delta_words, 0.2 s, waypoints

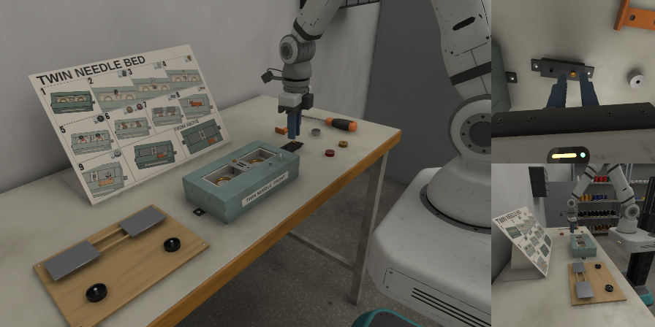R 119 383 844, 0 100 0, 51 0 86, 19. Base. Camera 1229, -2 49 87, 100 4 0

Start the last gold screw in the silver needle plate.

R down 3 ccw 2 B500500500
